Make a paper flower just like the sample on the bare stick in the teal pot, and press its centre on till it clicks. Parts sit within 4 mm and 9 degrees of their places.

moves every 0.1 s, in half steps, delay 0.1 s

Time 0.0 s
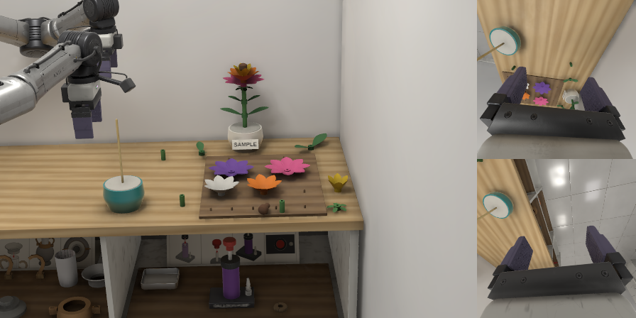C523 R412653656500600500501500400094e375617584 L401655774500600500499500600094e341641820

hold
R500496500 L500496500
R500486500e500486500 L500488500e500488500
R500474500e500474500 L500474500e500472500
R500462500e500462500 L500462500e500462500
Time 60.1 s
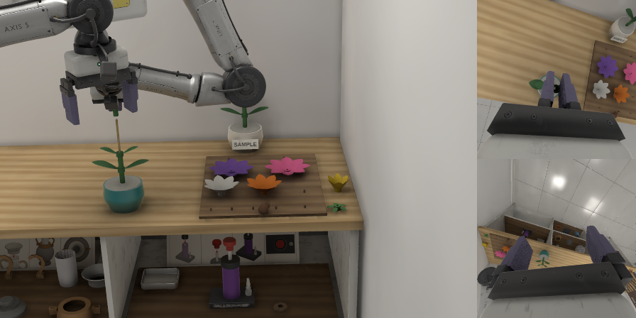C523 R439613566500600500415500447094e359577559 L414663726494570571600500509012e496644703

L500514500
L498522499
L500534500
L502554501
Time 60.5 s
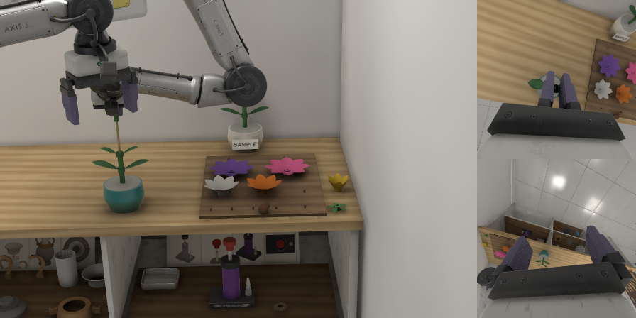C523 R439613566500600500415500447094e359577559 L414666725494570571600500509012e497644704

L500572500
L500574500
L500566500
L500546500
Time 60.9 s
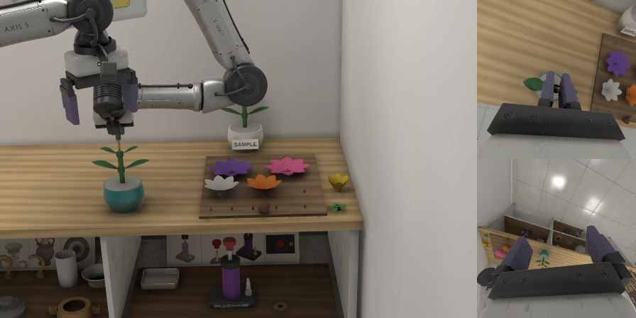C523 R439613566500600500415500447094e359577559 L414680725494570571600500509012e497644706

L500528500
hold
hold
L500500500
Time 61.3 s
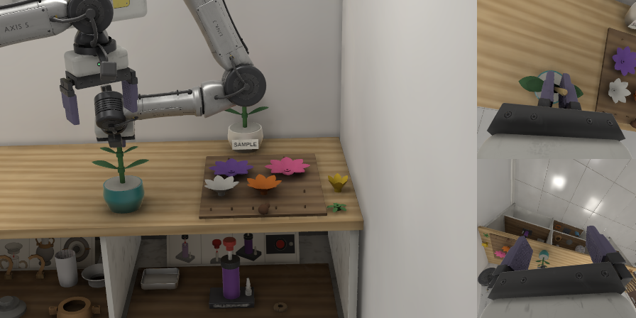C523 R439613566500600500415500447094e359577559 L414687725494570571600500509012e497644706

hold
L500500500500500500522
hold
hold
hold
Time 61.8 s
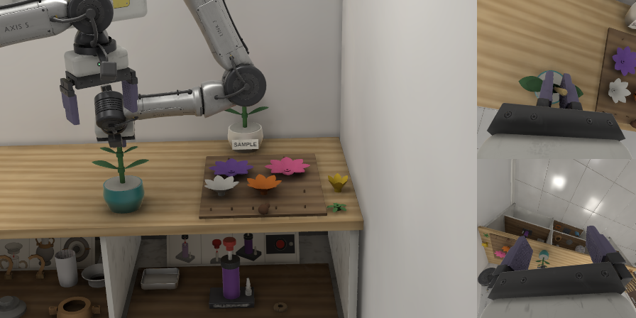C523 R439613566500600500415500447094e359577559 L414687725494570571600500509019e497644706

hold
hold
L501500496
L502498484
